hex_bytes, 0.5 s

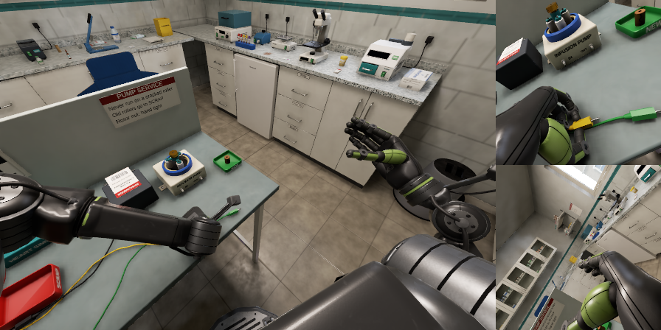R 231 251 333, -91 -18 38, 39 -3 92, 96, tips 15 -12 123, 21 106 124, 4 106 125, -13 107 122, -28 104 102. L -131 563 279, 13 98 15, 72 0 -69, 1, tips 18 -34 105, 21 -57 107, 7 -44 68, -10 -40 61, -21 -40 55. Base. Camera 557, 0 71 70, 100 0 0

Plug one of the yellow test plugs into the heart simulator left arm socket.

7F980C8088008008000008008008008008008008008008008008008008008008008097BE66A8187CC842FFF7FF8098117F97E48148007FF7C98037EC7CC7F67F47E2800800800
